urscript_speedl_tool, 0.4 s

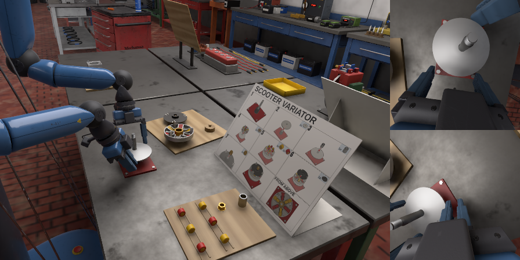R -183 551 742, 38 90 21, 5 20 -98, 14. L -210 552 878, 14 94 -32, -91 0 -41, 88. Base. Camera 599, 2 49 87, 100 -4 0

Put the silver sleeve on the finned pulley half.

speedl(in_tool([0.037, 0.045, -0.071, 0.00, 0.00, 0.00]), a=5) # right
rq_move(217) # right
speedl(in_tool([-0.030, -0.039, -0.127, 0.04, 0.00, -0.10]), a=5) # left
rq_move(7) # left
set_base([0.000, 0.000, 0.000])
